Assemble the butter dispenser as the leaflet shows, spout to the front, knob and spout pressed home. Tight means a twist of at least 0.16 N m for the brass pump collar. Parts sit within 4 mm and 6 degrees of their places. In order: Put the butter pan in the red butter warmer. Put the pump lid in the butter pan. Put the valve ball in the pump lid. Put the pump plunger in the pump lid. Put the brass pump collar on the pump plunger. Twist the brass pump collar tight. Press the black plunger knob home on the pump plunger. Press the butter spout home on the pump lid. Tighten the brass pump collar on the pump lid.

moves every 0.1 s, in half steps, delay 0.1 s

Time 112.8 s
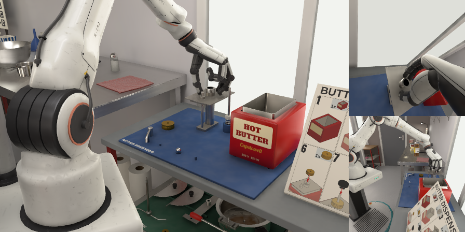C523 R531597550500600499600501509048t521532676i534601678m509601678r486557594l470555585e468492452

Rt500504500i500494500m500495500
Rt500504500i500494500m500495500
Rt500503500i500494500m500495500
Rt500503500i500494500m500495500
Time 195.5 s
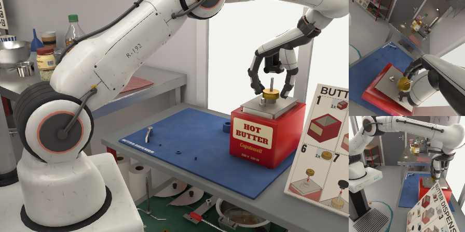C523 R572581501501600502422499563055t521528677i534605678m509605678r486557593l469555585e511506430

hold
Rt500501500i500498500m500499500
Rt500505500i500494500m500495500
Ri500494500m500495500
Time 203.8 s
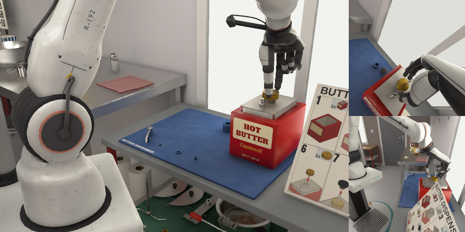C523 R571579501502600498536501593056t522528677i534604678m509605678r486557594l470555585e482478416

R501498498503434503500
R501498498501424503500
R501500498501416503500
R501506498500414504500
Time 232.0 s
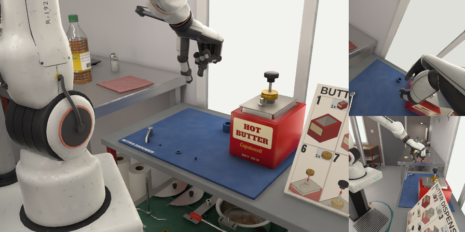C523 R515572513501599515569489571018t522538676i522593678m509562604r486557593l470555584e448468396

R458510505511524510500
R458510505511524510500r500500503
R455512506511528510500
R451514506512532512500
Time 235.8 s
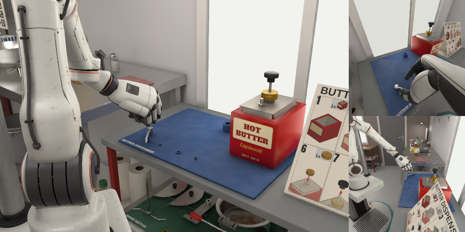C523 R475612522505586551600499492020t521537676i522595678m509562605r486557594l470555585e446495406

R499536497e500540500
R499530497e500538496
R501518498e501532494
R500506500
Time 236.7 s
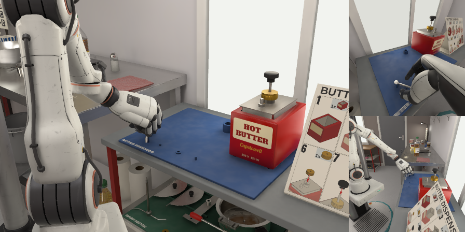C523 R475619522505586551600499493020t521537676i522595678m509562605r486557594l470555585e446506405

R507504532
R509514537
R509522533
R505524522
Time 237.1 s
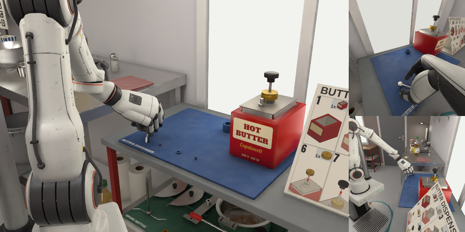C523 R476621527505586551600499492020t521537676i522595678m509562605r486557594l470555585e446507411

R503524512
R501514503
hold
hold
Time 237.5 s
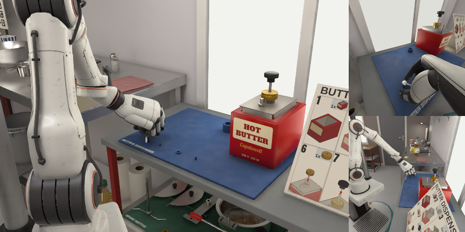C523 R477626531505586551600499492020t521537676i522595678m509562605r486557594l470555585e446508417

hold
R500500500t501502500i500498500
Rt501504500i500496500
Ri500496500
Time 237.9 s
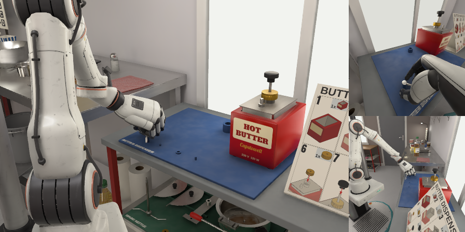C523 R477626531505586551600499492019t521538676i522594678m509562605r486557594l470555585e446508417

R501498498t500503500i500496500
Rt500503500i500496500
Ri500496500
Rt499503500i500495500
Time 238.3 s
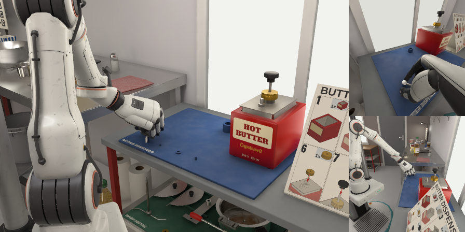C523 R477626531505586551600499492012t522543676i522589678m509562605r486557594l470555585e446508417

Ri500495500
Rt500503500i501495500
Rt500503501i500498500
Rt500503501i500500499
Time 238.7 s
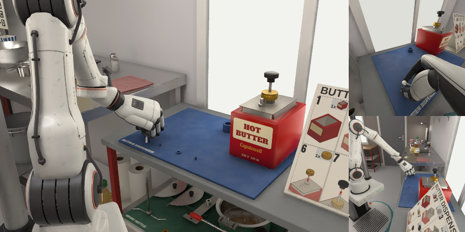C523 R477626531505586551600499492006t521546676i522585679m509562605r486557594l470555585e446508417

Rt500504500
Rt500501500i500498500
Rt501509497i502489498m500500498r500501498l501500498
Rt502516495i503482495m500499495r500500496l501501496
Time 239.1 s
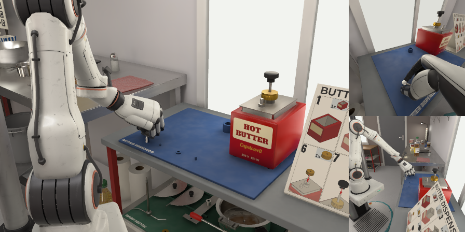C523 R477626531505586551600499492004t521548677i522585678m509562605r486557594l470555585e446508417

Rt501514496i502485495r500500496
Rt501514496i502485495m500500495r500500496l501501496
Rt501515496m500500495r500500496l501501496
Ri503484495r500501496
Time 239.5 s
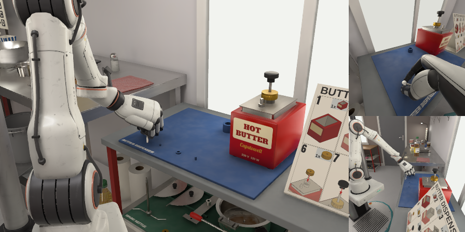C523 R477626531505586551600499492002t521549676i522583678m509562599r486557588l470557580e446508417

Rt502516495m500500496r500501496l500501497
Ri502483494m500500496r500501496l500501497
R501496498t502517495i502482494m500500496r500501496l500501497
R502478496m500500496r499501497l500501497
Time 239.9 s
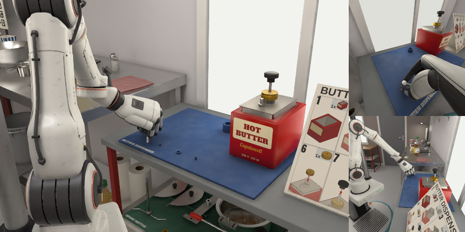C523 R477626531505586551600499492002t521550677i522583678m509562594r486558583l470558575e446508417

R507460494500502500500t502518494i503481493m500501496r499501497
R531448481503508499500t503519494i504480493r499502498l500501498
R557444467507514499500t503520493m500502498
R572442459509518500500r500502499
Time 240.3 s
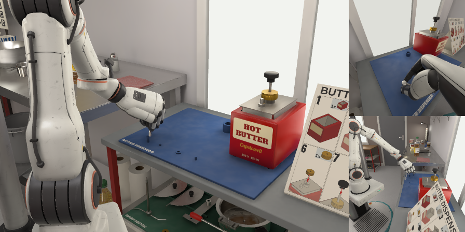C523 R480619530507585552599498490002t521549677i523583678m509563590r486559580l469559573e447507412

R577442458508520497500t503523492i503477491
R577444458508520497500t503524491i503475490
R577444457509520495500
R577444457509520495500
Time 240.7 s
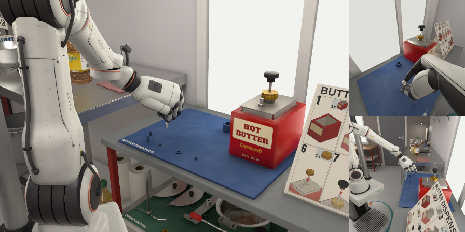C523 R498605520515581556597499475002t521550676i523583678m509564589r486561579l469560572e448505400

R577446457509520495500
R577448457509522495500
R580450456507522494500
R583452455507522494500
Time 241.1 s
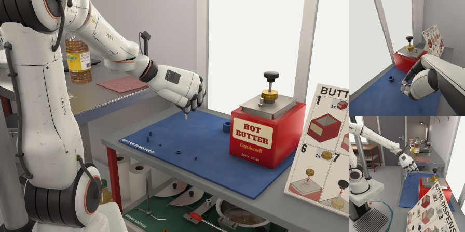C523 R516593511526577559592499461003t521550676i523583678m509564589r486561579l469560572e447505392

R581456454508520493500
R583458455508520493500
R582460456508522493500
R585462454508522493500
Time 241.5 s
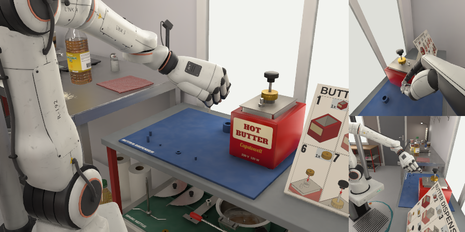C523 R532585503535573559587498450003t521550676i522583678m509564589r486561579l469560572e445506388

R585464454508522493500
R582464456508522493500
R576468460507520494500
R556490469504514495500
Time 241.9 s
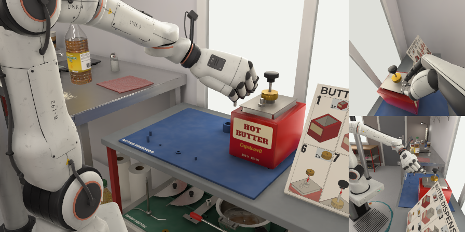C523 R553576492548567556577499436002t521550676i522583678m509564589r486561579l469560572e444505389

R533510480503510495500
R515512492
hold
hold
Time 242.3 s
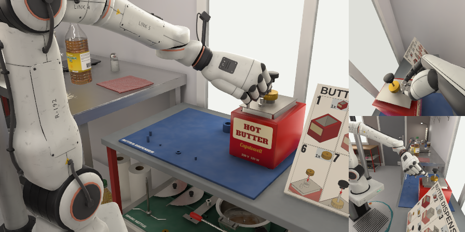C523 R560577488552565555574498432002t521550676i522583678m509564589r486561579l469560572e446505392

hold
hold
R498506499
R498512499
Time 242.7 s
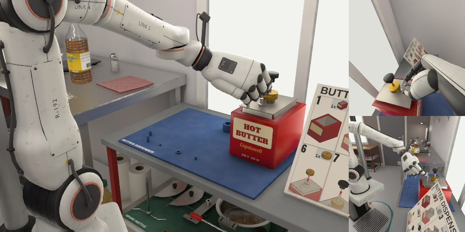C523 R560577488552565555573498432002t521550676i522583678m509564589r486561579l469560572e446505392

R499512497
R499508497
R502504501
R505504504
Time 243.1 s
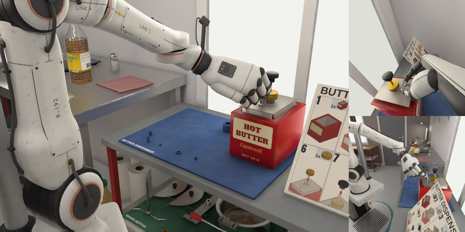C523 R559580488553565555573498432002t521550676i523583678m509564589r486561579l469560572e446505393

R506502505499500502500
R506498505496500505500
R506496505489500510500
R506494505481500518500
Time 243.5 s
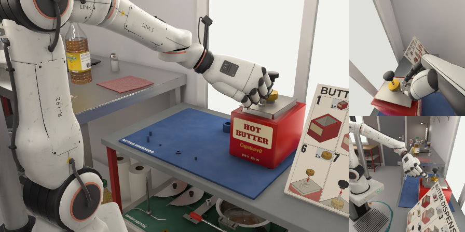C523 R561580490551568553573498432002t521550676i522583678m509564589r486561579l469560572e448505395

R508492506476500522500t504523492
R508492506476500522500
R506494505480498519500
R505496504484498515500
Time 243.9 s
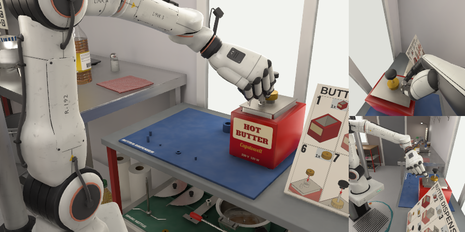C523 R561580490541581542573498432003t521550676i522583678m509564589r486561579l469560572e452506401

R503498503491500509500
hold
hold
hold
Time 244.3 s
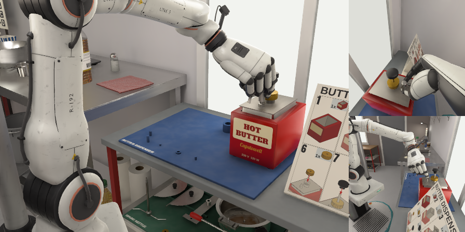C523 R562580491534587535574499432002t521550676i522583678m509564589r486561579l469560572e455506405

R499508497
R499516497
R501520498
R499520497
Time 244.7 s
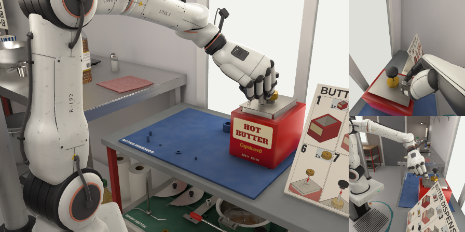C523 R562582491534587535574499433002t521550676i522583678m509564589r486561579l469560572e455506405

R500526500
R500532500
R500532500t502524492
hold
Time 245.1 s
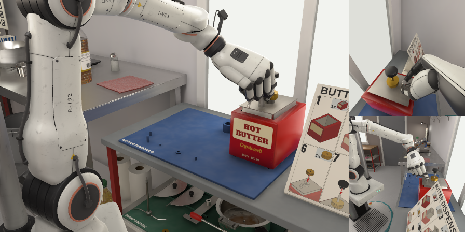C523 R561583491535586536574498433002t523550676i523583678m509564589r486561579l469560572e455506405

hold
hold
hold
hold
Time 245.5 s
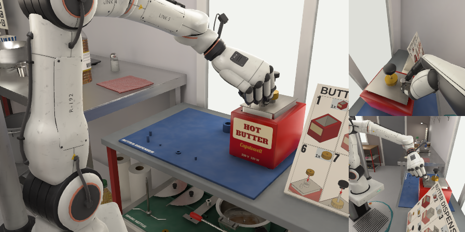C523 R561585491534587536574499433000t522552676i523581677m509564589r486561579l469560572e455506405

hold
hold
R502498501
R502490501
R502490501
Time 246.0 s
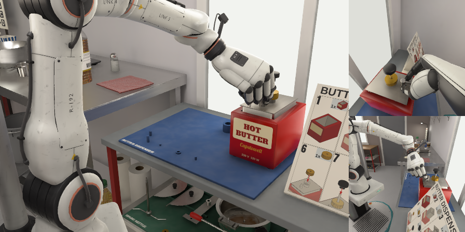C523 R561585491534587536574499433000t522552676i523581677m509564589r486561579l469560572e455506405

hold
Rt504522492i504478491
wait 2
R500496496
R499500493
